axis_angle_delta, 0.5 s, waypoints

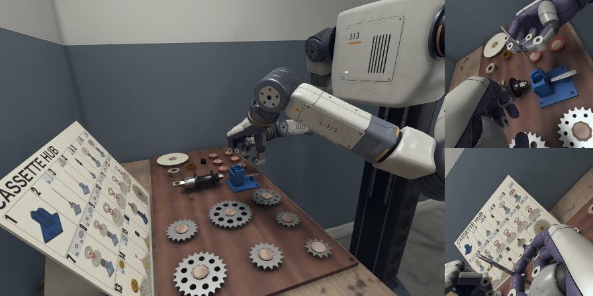R 471 -118 982, 57 82 -3, 82 -57 0, 0, tips 18 37 106, 20 52 108, 7 45 63, -10 42 56, -22 42 51. L 506 -12 962, -1 0 -100, -16 99 0, 10, tips 17 -29 106, 18 -65 107, 6 -43 75, -10 -40 66, -22 -39 60. Base. Camera 790 477 1210, -37 -87 -34, -91 40 -5

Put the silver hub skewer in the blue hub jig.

right position: 1.0 0.0 0.0; rotation: -0.13 -0.27 -0.95 0.8; thumb: 0.1 0.5 -0.3; index: 0.0 -0.4 -0.3; middle: 0.0 -0.1 0.0; ring: 0.0 0.0 0.0; little: 0.0 0.0 0.0
left position: 0.0 0.0 0.0; gripper: 1.0; thumb: 0.0 0.0 0.0; index: -0.1 0.0 0.0; middle: 0.0 0.0 0.0; ring: 0.1 0.0 0.0; little: 0.1 0.1 -0.1
base: 0.0 0.0 0.0
